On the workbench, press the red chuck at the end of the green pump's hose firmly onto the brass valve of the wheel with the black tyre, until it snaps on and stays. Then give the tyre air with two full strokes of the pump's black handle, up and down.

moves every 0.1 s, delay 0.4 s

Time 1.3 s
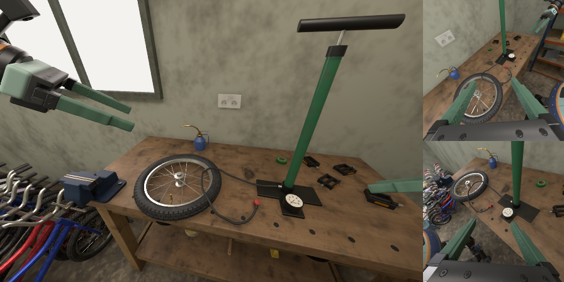C529 R593566310447567552583532545080e629570223 L456528319568559544547510413080e380553280

hold
R500498500 L500498500
R500492500e500491500 L500491500e500491500
R500484500e500482499 L500483500e499483499
R500477500e500477500 L500477499e500477500
R500473500e500477504 L500474500e503476503
R500477500e500482504 L500478501e503480504
R500483500e500485501 L500483500e501484502
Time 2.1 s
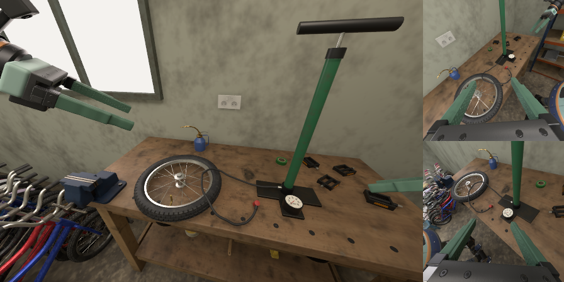C529 R593566310447567552583532545080e629571223 L456528319568559544547510413080e380554281

R500484500e500484499 L500484500e500484500
R500484500e500483499 L500484500e499484499
R500482500e500482500 L500482500e500482500
R500483500e500482500 L500483500e499482499
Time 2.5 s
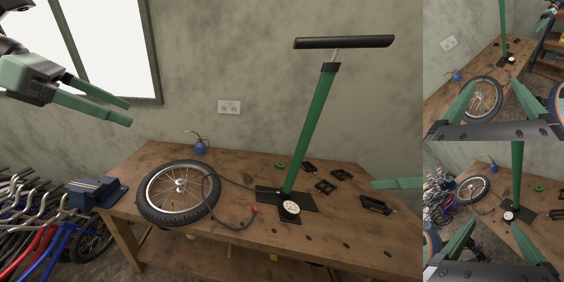C529 R593563309447567552583532545080e629569224 L456526319568559544547510413080e381552282

R500487500e500482496 L500487500e496484495
Re500489496
R500500500
hold
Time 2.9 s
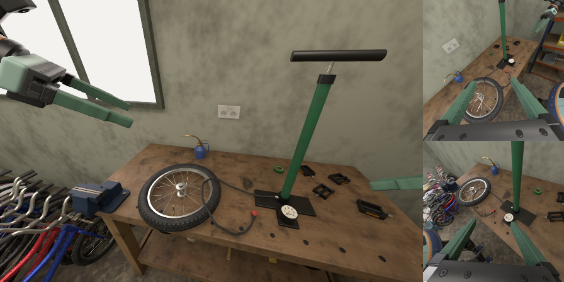C529 R593564309447567552583532545080e629571224 L456526319568559544547510413080e381553282

hold
hold
L508509501500498500500
L518520503500497499497
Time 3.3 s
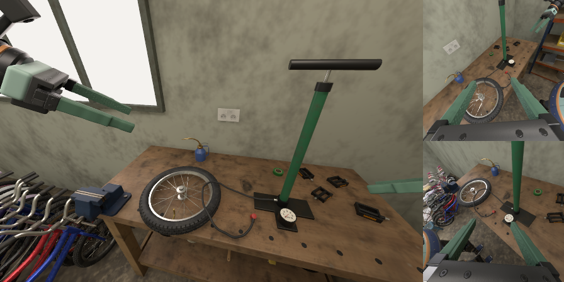C529 R593566310447567552583532545080e629570223 L456529319568559544547510413080e380554280

L525528505500496499500
L529532505501495498496
L532535505501494498500
L533537505500494498500
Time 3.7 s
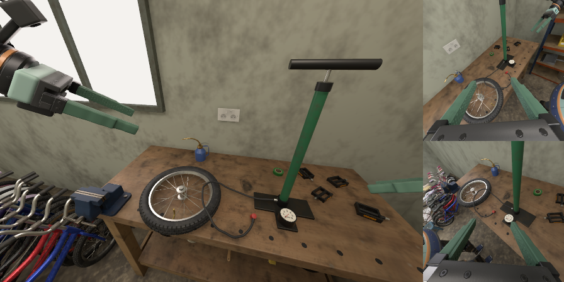C529 R593566310447567552583532545080e629570223 L457530320567559544548510413080e380554280

L535538506500493498500
L535538507501493498496
L535537509501494498500
L534535511501494498500
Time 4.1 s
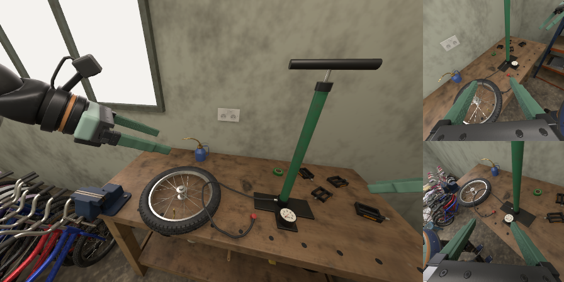C529 R593566310447567552583532545080e629570223 L471545322565557551556509418075e379557280

L535536512501494498500
L535536511500494498495
L535538507500494498500e535521524
L533538503501493498500
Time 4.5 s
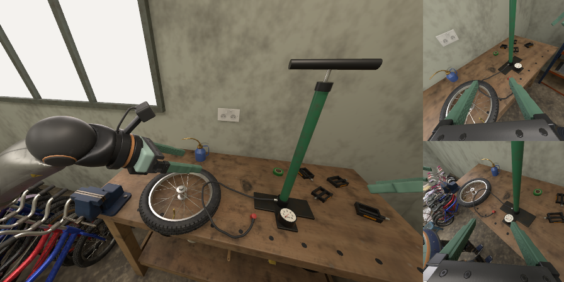C529 R593566310447567552584532545080e629570223 L487562326561555557564508424071e386562289

L532539499501493498500
L532540499501493499496
L533540502501493499500
L532537504501494498500
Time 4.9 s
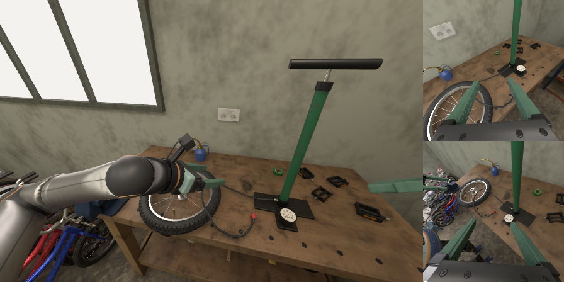C529 R593566310447567552584532545080e629570223 L502578330557553562571506430066e400571300

L528531504501495498500e528510505
L525526503501496498500e524473516
L522522503501496499495e525443524
L521527505500496499500e537435520
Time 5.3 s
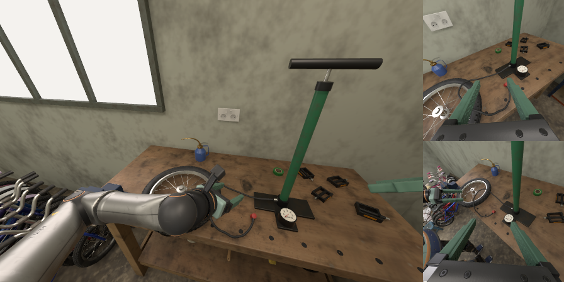C529 R593566310447567552584532545080e628570223 L516595331552551568578505437062e417584306

L521533506499495499500e547443512
L521539508499494499500e557458503
L518543510500494498500e557477497
L515543510500494498496e553490492
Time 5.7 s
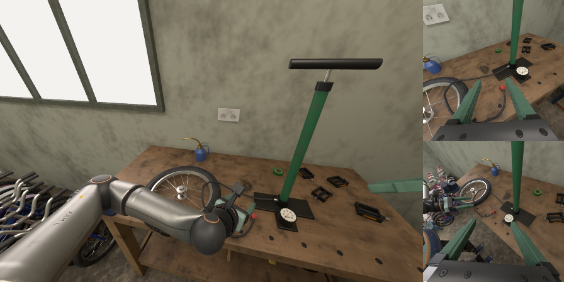C529 R593566310447567552584532545080e629570223 L527606332548549573582504443057e429575312

L510540509500494498500e543501491
L505533508499495499500e530507492
L503527506499497499500e521509493
L502518504e514508495
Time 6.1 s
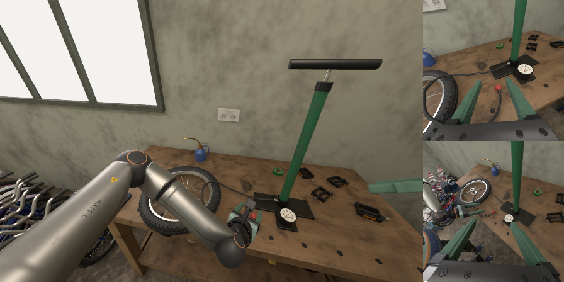C529 R593566310447567552584532545080e628570223 L536624336543547577587502450053e452558314

L501508502500499500500
L500502500
hold
hold
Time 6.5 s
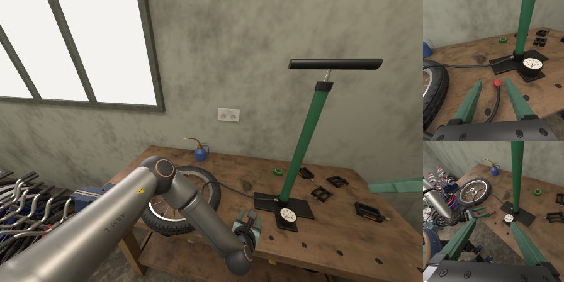C529 R593566310447567552584532545080e629570223 L538637340539547579590500456053e467559311

L504507504500500500497
L509514509500500500493e509509496
L512518512e512511494
L513519513499501500497e512514494
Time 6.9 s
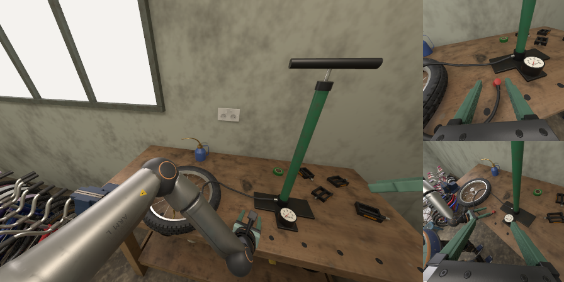C529 R593565310447567552583532545080e629570223 L538638340539547580590500456053e469560310

L512519514e510513494
L510516513e510513494
L507512511e507509495
L504509508
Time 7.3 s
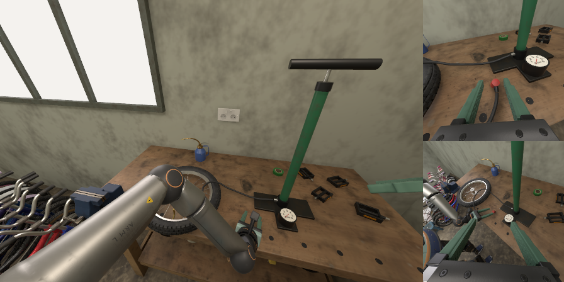C529 R593566310447567552583532545080e628571223 L542645344539547579590500456043e472564309

L502505504
hold
hold
L500500500500500501460
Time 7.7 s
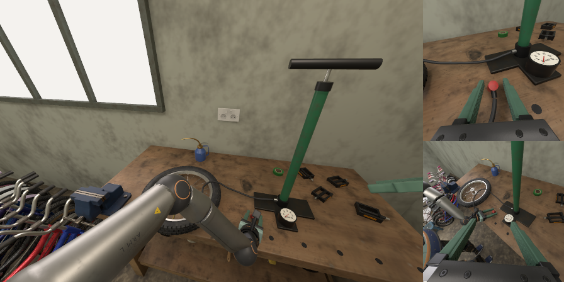C529 R593566310447567552583532545080e628570223 L546651350539547579590500456043e476569306

L500500500500500500460
L500499500500500500460
L500500500500500500467
hold
hold
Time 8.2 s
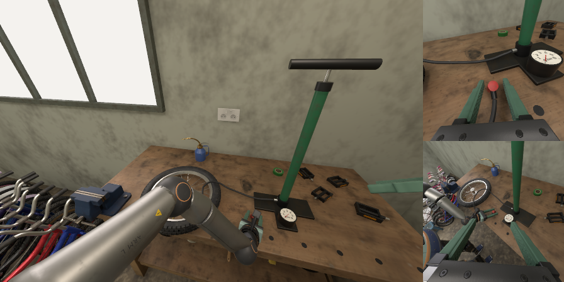C529 R593566310447567552583532545080e629570223 L546652350539547579590500456043e476571306

hold
hold
hold
hold
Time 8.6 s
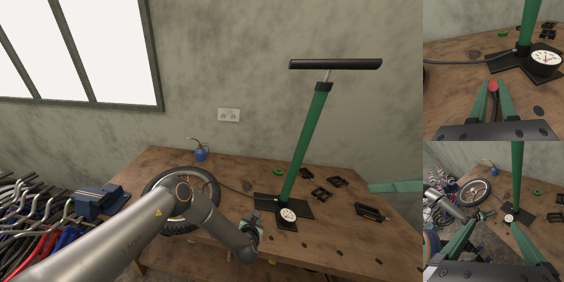C529 R593566310447567552583532545080e629570223 L547652350539547579590500456020e476571306

L500501500
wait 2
L498492499498499501500
L496481499496499501500e486485509
L494469501494499502500e475482514
L491463502492499502500
L484459501490499503500
L475459500488499504500
L463466500486498504500e462454505
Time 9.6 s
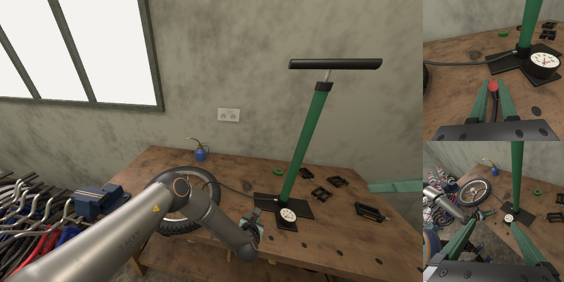C529 R593566310447567552583532545080e628570223 L546648350538550578590499456020e474567308

L454477500486498504500e457462502
L449488500487498503500e453473500
L446498499488499503500e447489499
L444502500489499503500e445497497
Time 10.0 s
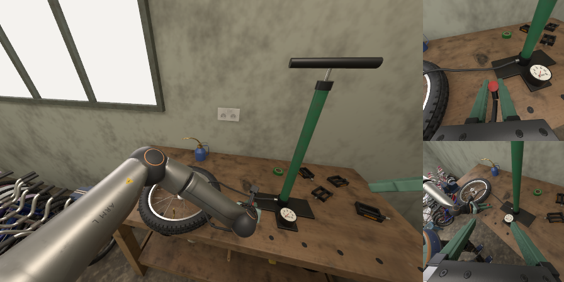C529 R593565310447567552583532545080e628570223 L539630350535562570591497458020e461551312

L444503500489498503500e445503494
L444505500489498504500e446509491
L446509499489499504500e451511488
L451511499490499503500e460510487
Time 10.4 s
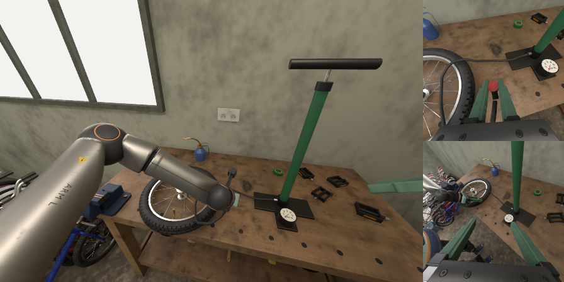C529 R593566310446567552583532545080e628570223 L518624349530576557592493461020e440540313

L456511499491499503500e465512487
L466510499493499502500
L474509500495499502500
L486505500
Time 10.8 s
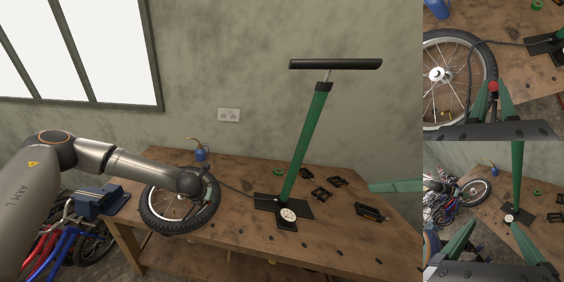C529 R593566310446567552583532545080e629570223 L494626349526586545593491464020e417543309

L495502500499500501500
hold
hold
hold
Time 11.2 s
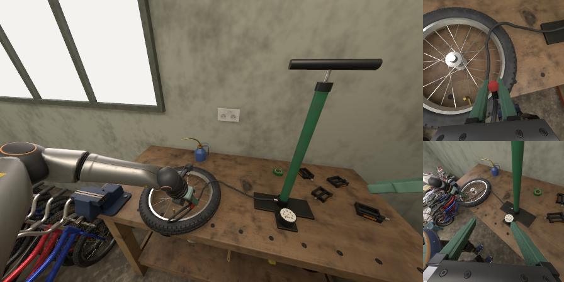C529 R593566310447567552583532545080e629570223 L479631348523591536594490466020e405547304

hold
L500499500
L500499501
hold
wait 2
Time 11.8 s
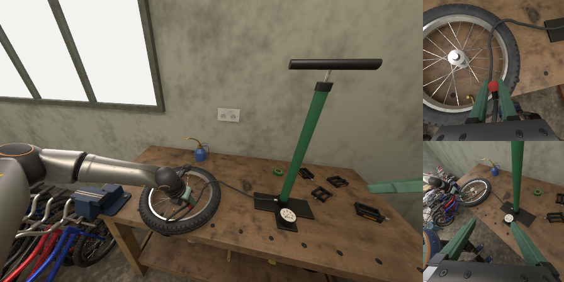C529 R593566310447567552583532545080e629570223 L477631348522591535594490466020e404547304

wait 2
Le496508499
L501500499e492520498
Le490526497
Le490527496
Re500501500 Le493526496
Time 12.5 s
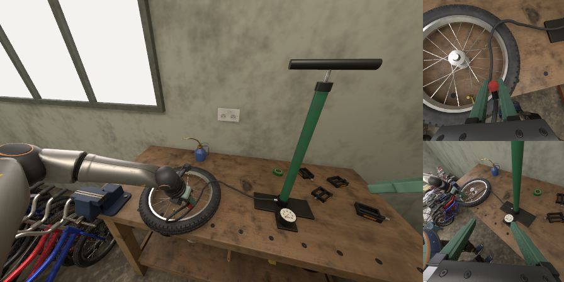C529 R593566310447567552583532545080e629570223 L477631349522591535594490466020e404547303

Le495525496
Le497526496
Le496524495
Le498524495
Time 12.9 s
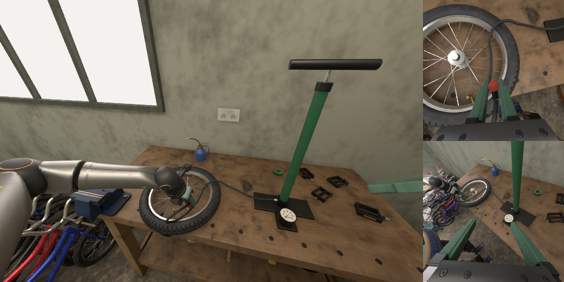C529 R593566310447567552583532545080e629570223 L478631348522591535594490466020e401557302

Le500525495
Le501527494
L500501500e502525494
Le504525494
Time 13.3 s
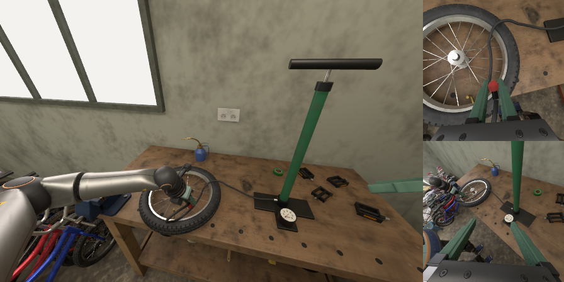C529 R593566310447567552583532545080e629570223 L478631348522591535594490466020e399567301

Le505526493
Le507527493
Le509528492
L501500500500500500500e510527492
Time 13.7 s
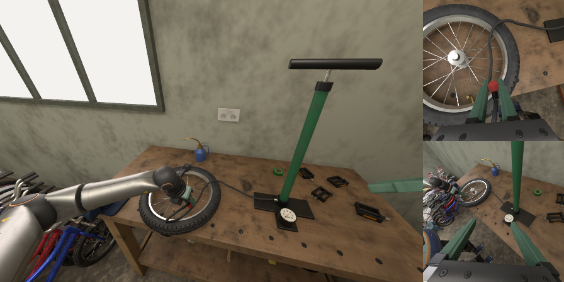C529 R593566310447567552583532545080e629570223 L477631349522591535594490466020e399578298

L501500500e512526492
Le515528490
L496501500e511522490
L488502501e499510491
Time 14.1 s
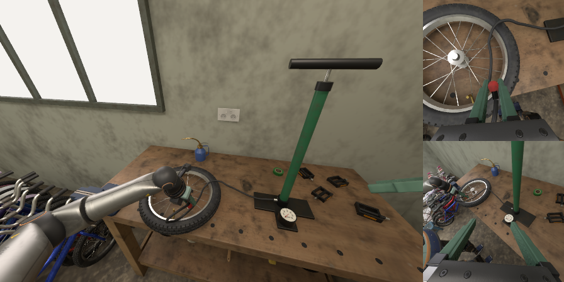C529 R593566310447567552583532545080e629570223 L477631349522591535594490466020e402590295

L480502503500500500500
L474503504
L471503505
L473504504
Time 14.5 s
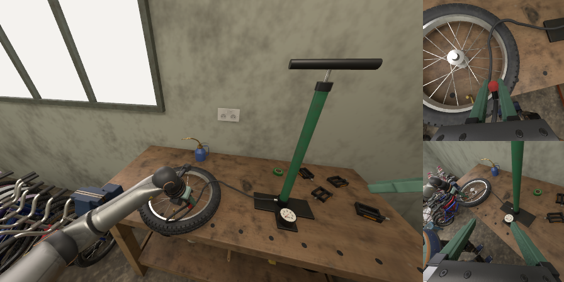C529 R593566310447567552583532545080e628570223 L477631349522591535594490466020e407601291

L477504504
L486508502
L493509501
L498509500
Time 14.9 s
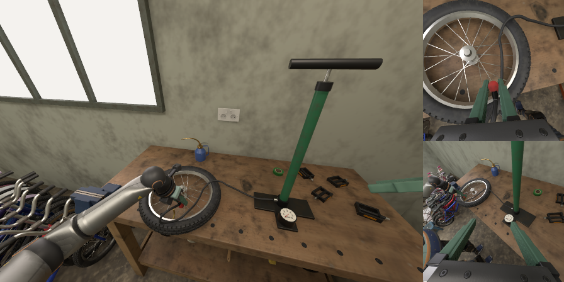C529 R593566310447567552583532545080e629570223 L467632350522591535594490466020e400600286

L500506500
L500505500
L500504500
L500504498
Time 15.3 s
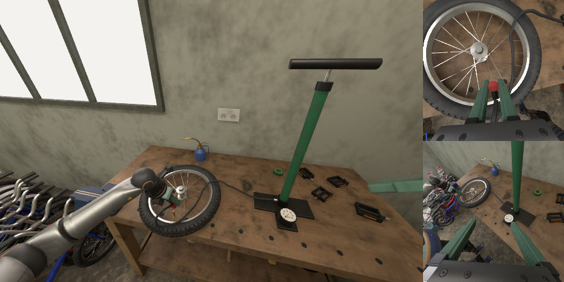C529 R593566310447567552583532545080e629570223 L460635351523591535593490466020e396598283

L500505497
L500506497
L499505497
L499503496
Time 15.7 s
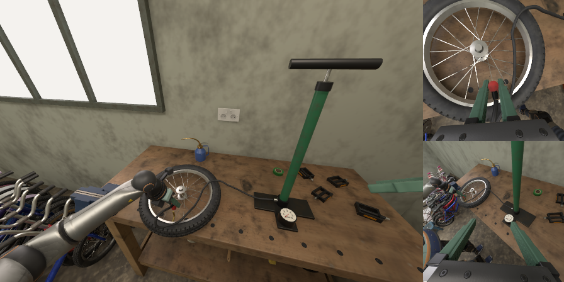C529 R593566310447567552583532545080e629570223 L460637351522591535594490466020e396599282

L499503495
L499504494
L499504493501500500500
L499503494508500500500
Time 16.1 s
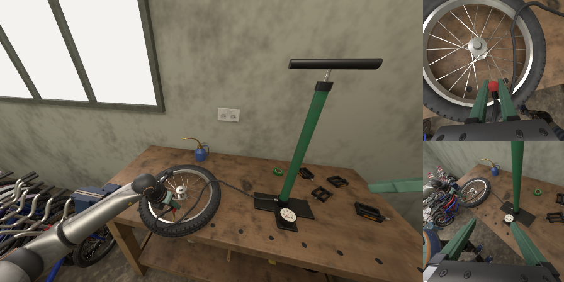C529 R593566310447567552583532545080e629570223 L460639350523591535593490466020e395599281

L500503495514500499500
L500504496516500499500
L500505497516500499500
L500507497516500499500
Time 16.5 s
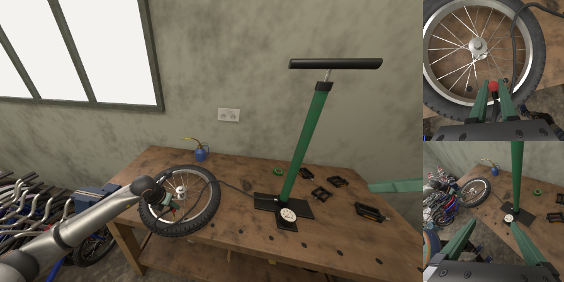C529 R593566310447567552583532545080e628570223 L460639350523590538594491466020e394599280

L500507497513501499500
L501508497506501499500
hold
L501509498498500500500
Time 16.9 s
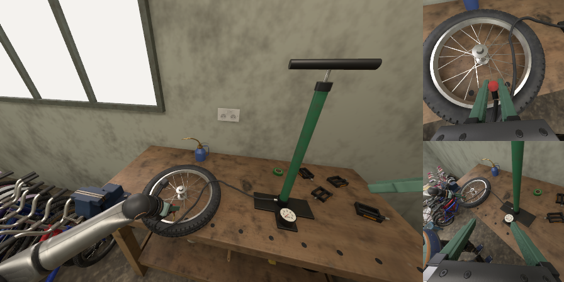C529 R593566310447567552583532545080e629570223 L460638349524579557594497465020e388600271

hold
hold
L500504498
L500499499
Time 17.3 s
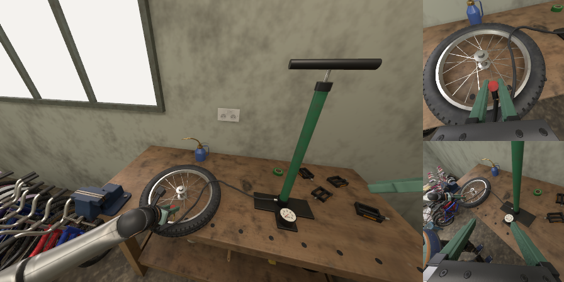C529 R593566310447567552583532545080e628570223 L460637349525567570593503464020e386600266

L500494502496500500500
L500490505494500500500
L499492506490500501500
L499496506486500501500
L500499505483500501500
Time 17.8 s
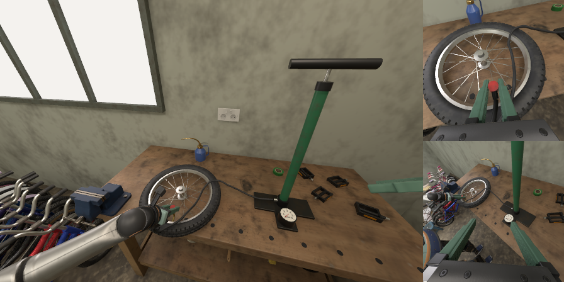C529 R593566310447567552583532545080e628570223 L460637349525568569593502464020e386600266

L500501504483500501500
L500502503484500502500
L500502501486500502500
L501501500491501501500
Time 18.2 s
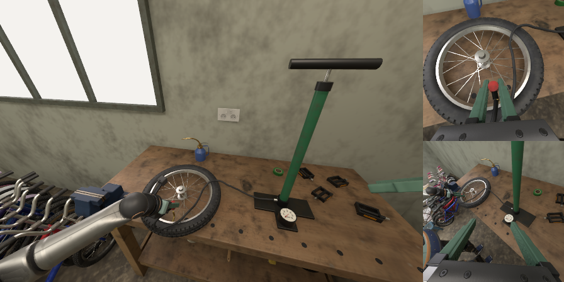C529 R593566310447567552583532545080e629570223 L459634351524578558593497464020e389598273

hold
hold
hold
hold
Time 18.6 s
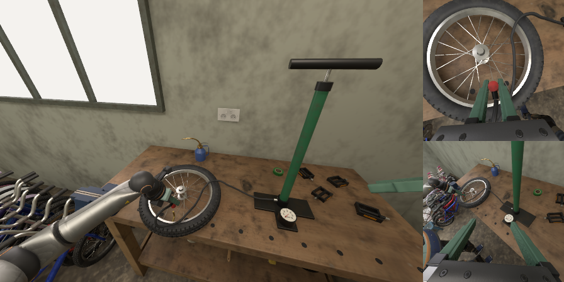C529 R593566310447567552584532545080e629570223 L459635352523589540593491466020e395598282

hold
L500504498
L499507496
L499507497
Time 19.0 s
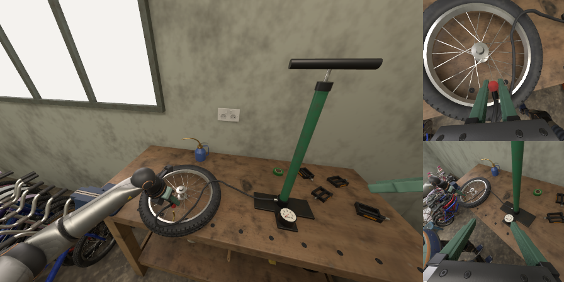C529 R593566310447567552583532545080e629570223 L460635352523591535593490465020e396598283

L500506499
L500506499
L500504499
L500502500
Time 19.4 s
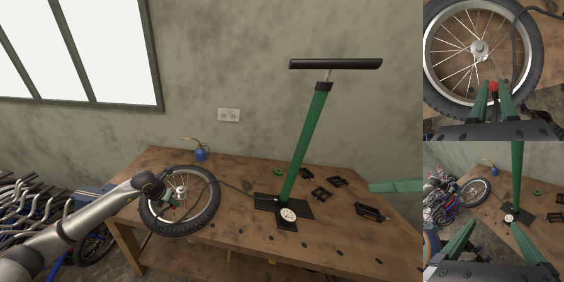C529 R593566310447567552583532545080e629570223 L459637351522591535593490465020e395598282

L500502500
hold
L500501499
L500501498
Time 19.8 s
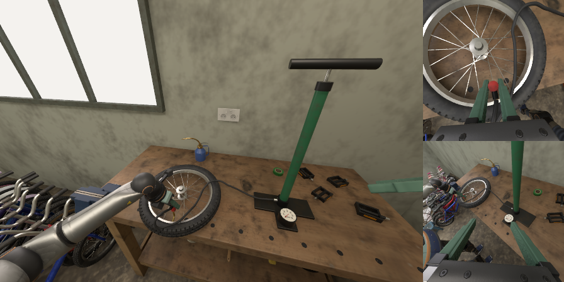C529 R593566310447567552583532545080e629570223 L459638351523591535593490465020e395599282

L500501496
L500502495
L500502496501500500500
L500501497507500499500
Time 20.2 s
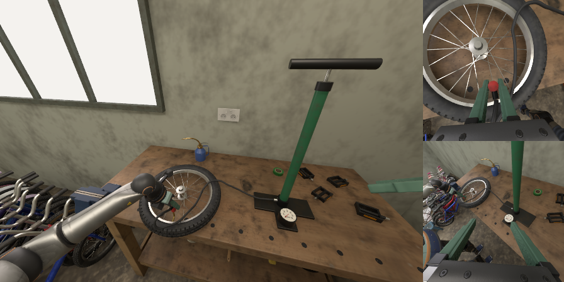C529 R593566310447567552583532545080e629570223 L459639350523591535593490465020e395599281

L500500498514500499500
L500501498518500498500
L500501499518500498500
L500502499518500499500
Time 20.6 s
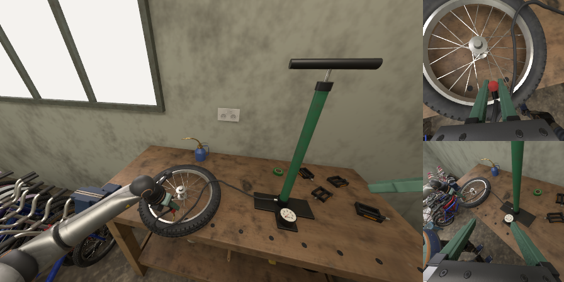C529 R593566310447567552583532545080e629570223 L459639349522590538593491465020e394599280

L500503499517500499500
L500503499510500499500
hold
L500503500500500500500
